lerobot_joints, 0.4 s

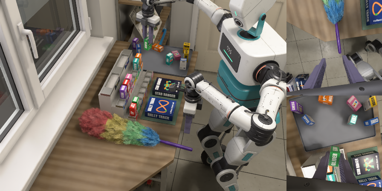R joints 114 74 -104 96 -83 98 -21, 430 -446 223, 0 0 -100, -67 74 0, 27. L joints 99 54 -89 117 98 -94 37, 397 222 198, 0 0 -100, -45 -89 0, 50. Torso joints 354. Base. Camera 784 1121 1255, -15 -72 -67, -98 21 -1
{"right_j1.pos": 114.2, "right_j2.pos": 74.2, "right_j3.pos": -104.3, "right_j4.pos": 95.8, "right_j5.pos": -82.8, "right_j6.pos": 98.3, "right_j7.pos": -20.7, "right_grip.pos": 21, "left_j1.pos": 99.0, "left_j2.pos": 54.3, "left_j3.pos": -89.4, "left_j4.pos": 117.3, "left_j5.pos": 98.3, "left_j6.pos": -94.4, "left_j7.pos": 36.6, "left_grip.pos": 39, "t1.pos": 353.9, "forward.pos": 0.0, "left.pos": 0.0, "turn_left.pos": 0.0}

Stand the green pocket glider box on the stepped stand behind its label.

{"right_j1.pos": 115.3, "right_j2.pos": 56.4, "right_j3.pos": -104.4, "right_j4.pos": 84.1, "right_j5.pos": -77.0, "right_j6.pos": 98.7, "right_j7.pos": -27.3, "right_grip.pos": 19, "left_j1.pos": 98.8, "left_j2.pos": 54.4, "left_j3.pos": -89.5, "left_j4.pos": 117.4, "left_j5.pos": 98.1, "left_j6.pos": -94.3, "left_j7.pos": 36.6, "left_grip.pos": 39, "t1.pos": 355.0, "forward.pos": -0.1, "left.pos": 0.0, "turn_left.pos": 0.0}
